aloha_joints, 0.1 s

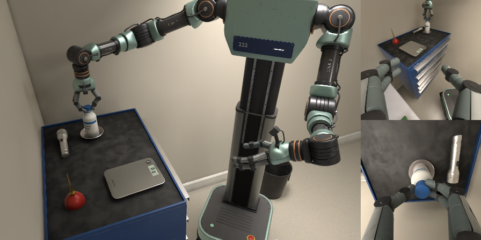R joints 10 64 70 -118 90 -153, 419 -649 151, 1 -1 -100, 70 -71 1, 18, tips 0 -17 143, 12 16 145, -12 19 145. L joints 26 2 79 70 -99 7, 540 43 213, -5 -91 -40, -99 9 -8, 85, tips 0 52 145, 12 -50 146, -12 -50 146. Torso joints 939. Camera 1272 130 808, -77 -32 -55, -38 92 1
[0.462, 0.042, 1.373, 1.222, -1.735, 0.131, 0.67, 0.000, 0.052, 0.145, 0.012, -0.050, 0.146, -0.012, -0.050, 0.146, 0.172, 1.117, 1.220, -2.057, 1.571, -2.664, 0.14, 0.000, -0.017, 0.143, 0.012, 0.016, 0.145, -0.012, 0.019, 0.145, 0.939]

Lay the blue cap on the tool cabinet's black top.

[0.465, 0.037, 1.370, 1.216, -1.735, 0.132, 0.68, 0.000, 0.052, 0.145, 0.012, -0.051, 0.146, -0.012, -0.050, 0.146, 0.174, 1.101, 1.197, -2.064, 1.564, -2.873, 0.02, 0.000, 0.012, 0.127, 0.012, -0.006, 0.136, -0.012, -0.005, 0.135, 0.938]
